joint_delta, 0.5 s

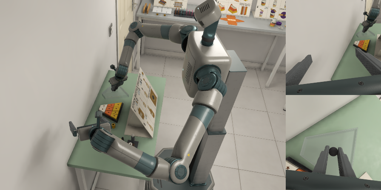R joints 72 46 -110 111 46 -82 -44, 546 -342 81, 21 -35 -91, -85 -53 1, 25. L joints 46 51 -15 91 -75 82 -51, 669 323 459, 34 -81 -48, -94 -32 -12, 128. Torso joints 927. Base. Camera 522 1122 1350, -10 -73 -67, -99 9 5

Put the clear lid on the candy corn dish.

R461282609313657331804490 L499501501501501500500500 B500500500
